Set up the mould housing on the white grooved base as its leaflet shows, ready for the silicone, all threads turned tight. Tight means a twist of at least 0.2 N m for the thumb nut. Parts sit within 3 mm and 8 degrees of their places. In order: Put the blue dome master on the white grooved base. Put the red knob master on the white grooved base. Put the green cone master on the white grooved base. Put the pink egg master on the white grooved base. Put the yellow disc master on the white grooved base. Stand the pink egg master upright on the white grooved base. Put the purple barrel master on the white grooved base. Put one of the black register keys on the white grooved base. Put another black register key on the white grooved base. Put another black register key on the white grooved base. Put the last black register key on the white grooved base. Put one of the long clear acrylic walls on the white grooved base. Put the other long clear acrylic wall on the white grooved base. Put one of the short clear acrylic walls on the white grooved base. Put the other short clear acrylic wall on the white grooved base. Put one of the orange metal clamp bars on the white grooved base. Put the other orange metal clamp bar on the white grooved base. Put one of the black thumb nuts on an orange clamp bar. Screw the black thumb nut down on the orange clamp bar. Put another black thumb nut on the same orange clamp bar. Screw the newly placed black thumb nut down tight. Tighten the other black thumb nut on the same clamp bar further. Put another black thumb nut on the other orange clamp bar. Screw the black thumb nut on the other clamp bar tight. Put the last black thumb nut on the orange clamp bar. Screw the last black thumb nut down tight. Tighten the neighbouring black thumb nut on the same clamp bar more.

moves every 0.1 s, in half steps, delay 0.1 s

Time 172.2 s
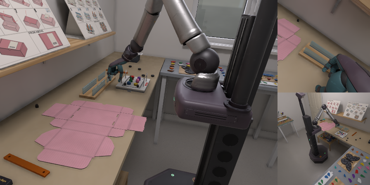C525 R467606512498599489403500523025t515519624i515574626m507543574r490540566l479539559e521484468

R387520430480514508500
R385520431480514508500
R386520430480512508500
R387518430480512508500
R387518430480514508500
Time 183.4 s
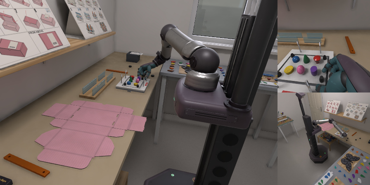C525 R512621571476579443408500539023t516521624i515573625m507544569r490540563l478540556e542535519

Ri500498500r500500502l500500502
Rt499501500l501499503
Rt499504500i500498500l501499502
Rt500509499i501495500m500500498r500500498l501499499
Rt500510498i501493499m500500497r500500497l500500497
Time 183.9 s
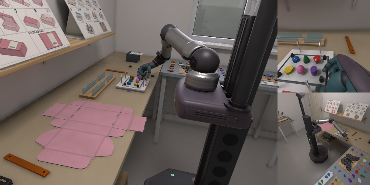C525 R512621571476579443408500539020t515523624i515572625m506544573r490540565l479539559e542535519

Rt500509499i500492499m500500497r500500497l501500497
Rt500496501i499502501m500500502r500500502l500500502
Ri499504501m500500502r500500502l500500502
Rm500500502r500500502
R501488498t499496500m500500502r500500501l500500501
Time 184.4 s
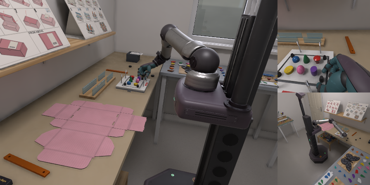C525 R512621571476579443408500539018t516524624i515571625m506543573r490540565l479539559e542535519

R501472498t499497500
R495450493503500499500t500499500e484462487
R486430484505500498500e473438475
R474422473512500495500e456416459
R466424466522500491500
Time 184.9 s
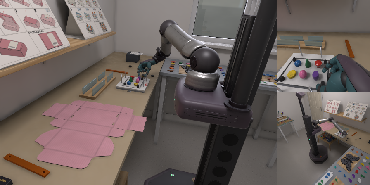C525 R511613570476580444408500539020t515522624i515571625m506543574r490540566l479539560e540530517

R463436463529500488500
R467448465530500486500
R473460470526500489500
R480470478520500492500
R486480484513498496500
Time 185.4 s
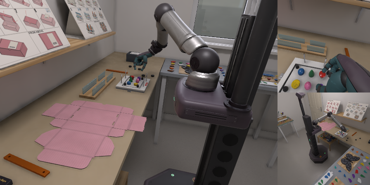C525 R504602564483590460408500539020t515522624i515571625m506543574r490540566l479539560e530510505

R494488490506500497500
hold
hold
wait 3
R498498495
hold
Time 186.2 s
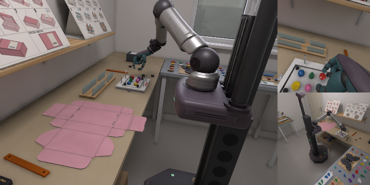C525 R503601563485592464408500540020t515522624i515571625m506543574r490540566l479539560e528506501

hold
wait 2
Rt500499501i500502501
Rt500492502i501508502m500500510
Rt500482502i503517502m499514535
Rt500472499i505526499m498537546
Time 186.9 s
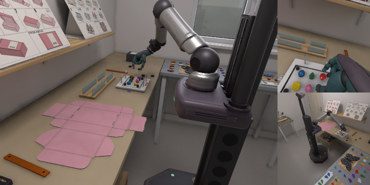C525 R502601563485592464408500540028t515517626i516577627m506542581r490540566l479539560e528506500

Ri504522498m500557537
Rt500484497i506515497m501543516
Ri504507498m502522502
Rm501512499
hold
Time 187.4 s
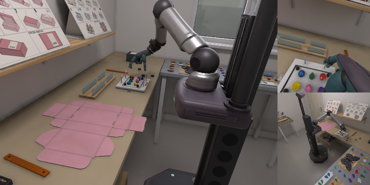C525 R502601563485592464408500540096t515489624i523604625m506598626r490540566l479539560e528506500

hold
hold
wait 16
R489496487503498499500t500514501i500487501m500491500
R474496473505496498500t500516501i500484501m500488500
R450496454508496497500t500514501i500487501m500489500
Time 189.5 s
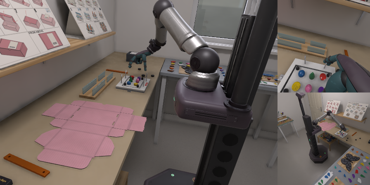C525 R502601562485592464408500539088t515496624i524597625m506601625r490540566l479539560e527505499

R434496441512494495500t500512500i500488500m500488500e459470445
R416498427514494494500t500513500i500488500m500488500e451464430
R405496417517492493500t500512500i500490500m500488500e449462420
R400498410519492494500t500511500i500488500m500488500e455460413
R397496408519490494500t500509500i500490500m500488500
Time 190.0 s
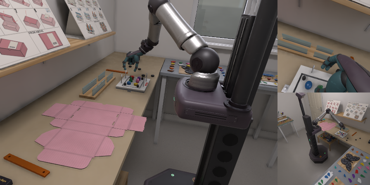C525 R488600551490595471407500536052t515515625i524579626m506584625r490540566l479539560e520499489

R397496408519490494500t500503500i500494500m500489500
R395496407520490492500t500503500i500497500m500495500
R395498407521492495500t500501499i500498499m500499499
R397498408521492495500t500506499i500496499m500498499r500501499l500500499e467484415
R401500413521492495500t500501500i500499500m500498500r500501500l501500500
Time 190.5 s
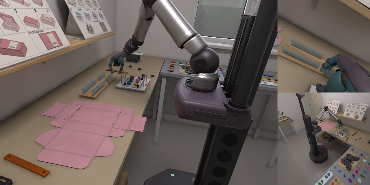C525 R464600531496599486404500529032t515523624i524569625m506571625r490540566l479539559e511492468

R407504418518492496500t500505500i500498500m500497500r500500499l500500499
R421514430515492497500t500499500i500502500m500500501r500500501l500500501
R436522445513494497500i500502500m500501500
R458530463510496498500
R475530478507496499500
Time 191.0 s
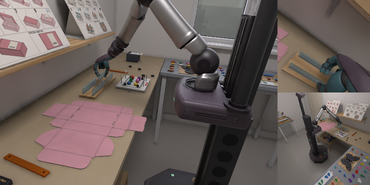C525 R448602517499600497403500524028t515525624i524569625m506569625r490540566l479539560e506492458

R491520491
hold
R503502499500500500500
R503500499
hold
hold
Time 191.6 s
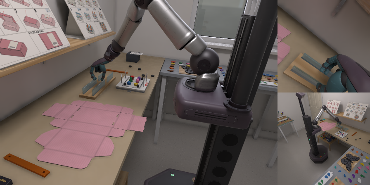C525 R445606514500600500403500522030t515524624i524569625m506569625r490540566l479539560e504494457

hold
hold
R502498501
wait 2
R504514502t500504500i500496500m500496500
R504528505
R504542505i500496500m500495500
R503544504t500503500i500496500m500495500
R504540502t500503500i500496500m500495500e483526511
